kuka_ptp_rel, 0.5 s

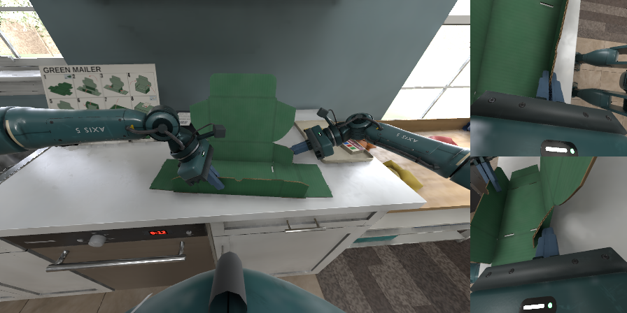R joints 76 57 -82 81 -40 62 -78, 530 -198 963, 9 85 -51, 99 -10 0, 0. L joints 101 39 -101 114 -72 56 -26, 399 31 964, -2 -48 -88, -100 8 -2, 3. Torso joints 359. Base. Head -2 40. Camera 113 -3 1297, 77 -2 -64, -3 -100 0

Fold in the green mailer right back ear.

R: PTP_REL {A1 9.85, A2 2.84, A3 -11.36, A4 20.23, A5 -18.27, A6 -23.49, A7 31.59}
R: GRIP(0.5)
L: PTP_REL {A1 -0.08, A2 -0.07, A3 -0.07, A4 -0.06, A5 -0.09, A6 -0.07, A7 0.00}
L: GRIP(0.0)
